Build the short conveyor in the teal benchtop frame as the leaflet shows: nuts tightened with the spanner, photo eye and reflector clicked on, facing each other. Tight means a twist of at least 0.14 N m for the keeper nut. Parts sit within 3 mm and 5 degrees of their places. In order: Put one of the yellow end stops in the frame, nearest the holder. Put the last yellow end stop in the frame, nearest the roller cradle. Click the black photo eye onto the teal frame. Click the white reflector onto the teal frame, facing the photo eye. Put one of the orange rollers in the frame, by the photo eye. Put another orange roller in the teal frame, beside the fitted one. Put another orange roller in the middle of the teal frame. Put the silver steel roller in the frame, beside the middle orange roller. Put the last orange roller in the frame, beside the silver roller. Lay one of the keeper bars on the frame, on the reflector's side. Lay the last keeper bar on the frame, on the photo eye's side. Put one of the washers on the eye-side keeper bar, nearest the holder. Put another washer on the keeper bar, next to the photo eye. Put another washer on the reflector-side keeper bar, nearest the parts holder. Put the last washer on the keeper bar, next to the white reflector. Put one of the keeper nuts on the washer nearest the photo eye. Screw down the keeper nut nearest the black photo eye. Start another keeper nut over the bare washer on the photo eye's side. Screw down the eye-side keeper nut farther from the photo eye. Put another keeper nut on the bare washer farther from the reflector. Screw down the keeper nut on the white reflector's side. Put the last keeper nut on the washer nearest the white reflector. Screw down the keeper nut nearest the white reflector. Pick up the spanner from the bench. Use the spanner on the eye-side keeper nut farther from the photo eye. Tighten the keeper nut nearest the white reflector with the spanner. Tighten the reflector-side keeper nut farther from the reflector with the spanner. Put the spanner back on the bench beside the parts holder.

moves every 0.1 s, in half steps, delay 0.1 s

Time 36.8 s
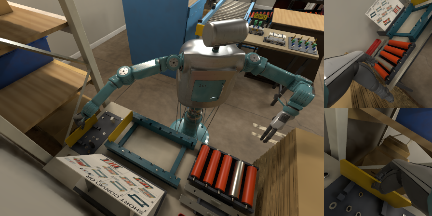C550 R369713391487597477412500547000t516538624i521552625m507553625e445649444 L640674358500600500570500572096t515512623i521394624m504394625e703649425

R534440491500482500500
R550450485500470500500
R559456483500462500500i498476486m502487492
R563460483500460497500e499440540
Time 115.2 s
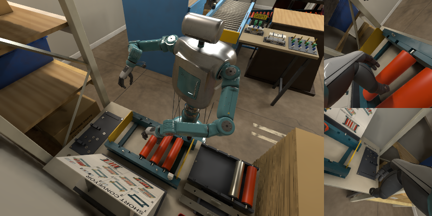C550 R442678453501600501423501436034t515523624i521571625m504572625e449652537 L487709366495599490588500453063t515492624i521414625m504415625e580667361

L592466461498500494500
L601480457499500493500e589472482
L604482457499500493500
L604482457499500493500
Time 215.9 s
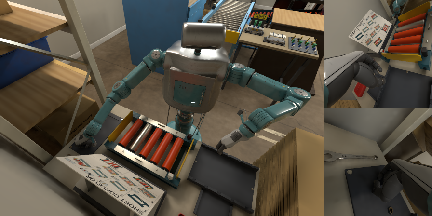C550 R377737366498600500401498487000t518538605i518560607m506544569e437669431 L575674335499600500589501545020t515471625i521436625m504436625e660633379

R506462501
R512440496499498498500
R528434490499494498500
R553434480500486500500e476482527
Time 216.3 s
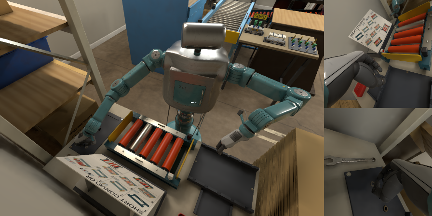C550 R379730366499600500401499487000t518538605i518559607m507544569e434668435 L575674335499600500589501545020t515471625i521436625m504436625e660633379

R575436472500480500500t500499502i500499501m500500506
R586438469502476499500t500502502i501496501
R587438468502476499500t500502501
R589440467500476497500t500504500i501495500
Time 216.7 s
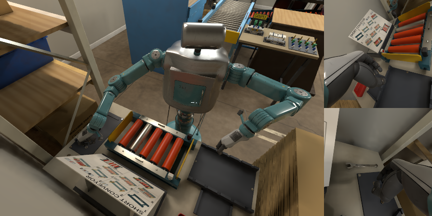C550 R393716361498600500403498474000t518538606i518558608m507543573e430665440 L575674335499600500589501545020t515471625i521436625m504436625e660633379

R590442466500476497500t500504500i500495500
R593448466500476500500
R596456463500476500500t500501499i500498499m500500499e509490472
R601472462502476499500t500502498i500497498m500500497e515494467
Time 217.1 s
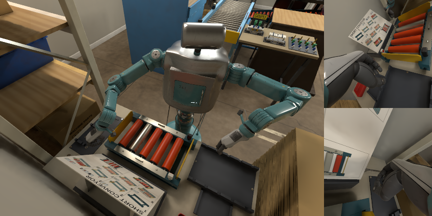C550 R412704354499600499409498458000t518541607i519553609m507544574e430663438 L575674335499600500589501545020t515471625i521436625m504436625e660633379

R602484461502476499500e522500464
R604498463502476499500m500500497
R605506461500476500500m500500497
R605516461500478500500
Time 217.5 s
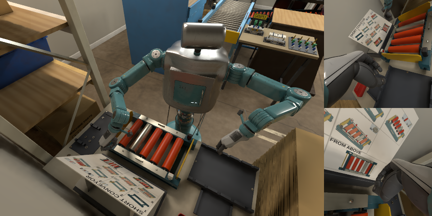C550 R433700346499600499418499443000t518541606i519553608m507544571e434663431 L575674335499600500589501545020t515471625i521436625m504436625e660633379

R604518463499478498500m500500498
R604520463499476498500e541510462
R604520463500476500500e543506460
R602520461500476500500
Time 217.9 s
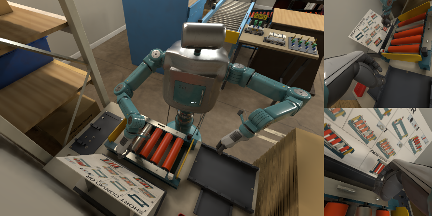C550 R455703338499600499429499430000t518541606i519553608m507544569e443666422 L575674335499600500589501545020t515471625i521436625m504436625e660633379

R604520463500476500500
R601518462499476498500
R599518464499478498500t500501499
R589518467500480500500
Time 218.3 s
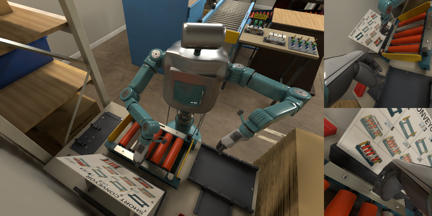C550 R477707330499600499442499418000t518541606i519553608m507544569e454668413 L575674335499600500589501545020t515471625i521436625m504436625e660633379

R575520472500482500500
R547526485i500499499
R521528494499496498500e513504497
R506518498
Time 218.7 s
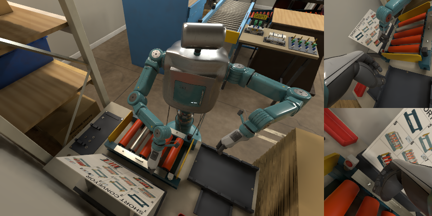C550 R493712324499600499453499412000t517541606i519552608m507544568e465669408 L575674335499600500589501545020t515471625i521436625m504436625e660633379

hold
hold
hold
hold
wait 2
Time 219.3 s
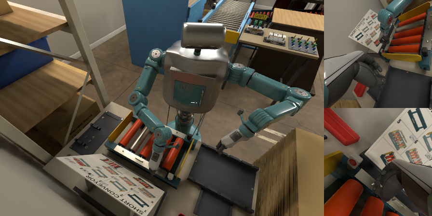C550 R493714324500600499453499412000t517541606i519553608m507544568e465669408 L575674335499600500589501545020t515471625i521436625m504436625e660633379

R500504500
R499508498
R499510498
R500512500500500503500
R500512500
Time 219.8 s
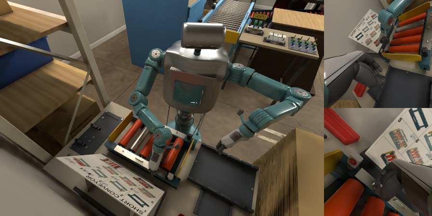C550 R493715323500600499453499412000t517541606i519553608m507544568e465670408 L575674335499600500589501545020t515471625i521436625m504436625e660633379

R500512500
R500500500t500502500i500498500
hold
hold
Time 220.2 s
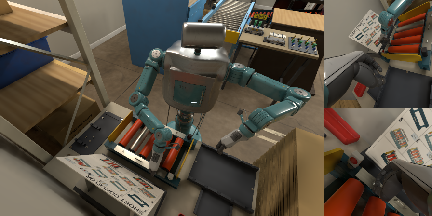C550 R493716323499600499453498412000t517541606i519553607m507544568e466670408 L575674335499600500589501545020t515471625i521436625m504436625e660633379

hold
hold
hold
R493476503
R479454509t501499499i500501499m500500501
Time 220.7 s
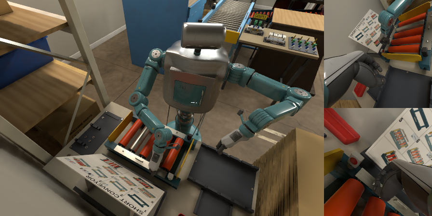C550 R493716324499600499453499412000t517541606i519552608m507544568e466670408 L575674335499600500589501545020t515471625i521436625m504436625e660633379

R448452519501502502500t500493501i499508500m499500502
R419466530503504503500t500489501i498512500
R402474535503504503500t500489501m500500502
R401476536503504503500t500493501i499506500m500500502e430486541
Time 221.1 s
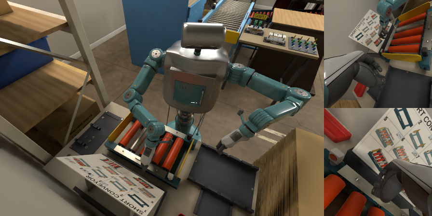C550 R480707328497600500451498413005t517533607i518561608m506544570e457668411 L575674335499600500589501545020t515471625i521436625m504436625e660633379

R402476535503504503500t500497500m500500502e436480542
R402474535503504503500t500499499m500500502e440480543
R401476536503504503500t500500499m500500502
R400476535504504505500m500500502
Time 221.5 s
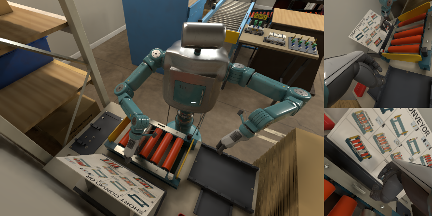C550 R460701336495600501449498414011t518529607i517565608m506544573e443664421 L575674335499600500589501545020t515471625i521436625m504436625e660633379

R401476534504504505500
R402476535503504503500
R401478536503504503500
R401480536503504503500
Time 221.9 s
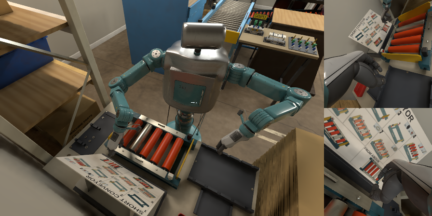C550 R438696344492600503447499415011t518529606i517565608m506544574e434661431 L575674335499600500589501545020t515471625i521436625m504436625e660633379

R399490538504506505500e468478544
R399504538
R402522535503504503500
R407538534503504503500
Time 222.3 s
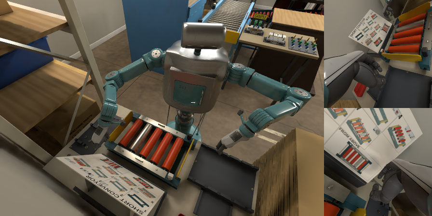C550 R417695352490599505444499417011t518529606i517565608m506544574e427657440 L575674335499600500589501545020t515471625i521436625m504436625e660633379

R414552531504504505500
R420564528504504505500
R422570527501504504500
R425572528501504504500
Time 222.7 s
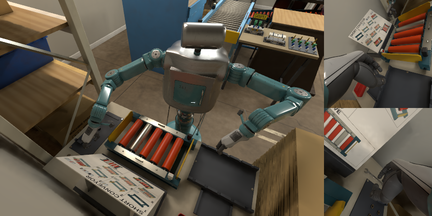C550 R399707358488599508442500419011t518529606i517565608m506544574e425659447 L575674335499600500589501545020t515471625i521436625m504436625e660633379

R425574528503504503500
R428572525503504503500
R436564523501504504500
R448556519501504504500
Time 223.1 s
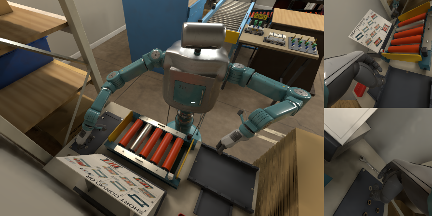C550 R383722364486598511439500421011t518529606i517565608m506544574e426663447 L575674335499600500589501545020t515471625i521436625m504436625e660633379

R468544511
R485534504
R496518501
R498506501
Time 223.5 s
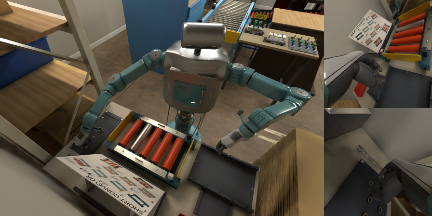C550 R377731366485598511438500421011t518529606i517565608m506544574e428666444 L575674335499600500589501545020t515471625i521436625m504436625e660633379

hold
hold
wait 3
R500512500
R500524497501500502500
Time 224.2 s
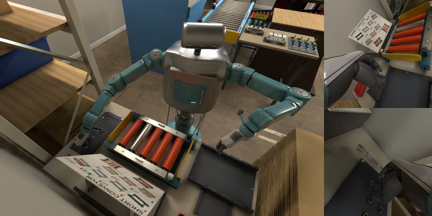C550 R377731366485598511438499421011t518529606i517565608m506544574e429666444 L575674335499600500589501545020t515471625i521436625m504436625e660633379

R500526497
R502522499
R500516500
R500512500
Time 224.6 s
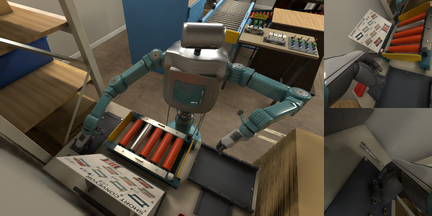C550 R377736366484598512438499421011t518529606i517565608m506544574e430668442 L575674335499600500589501545020t515471625i521436625m504436625e660633379

R500506500
hold
R500506500500500500500
Rt500503500i500498501
Rt500505500i500496501
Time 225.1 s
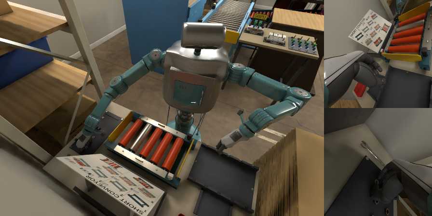C550 R377737366484598511438499421010t517529606i518564607m506544574e431669442 L575674335499600500589501545020t515471625i521436625m504436625e660633379

hold
Ri500495500
Rt500502500i500496501
Ri500496501
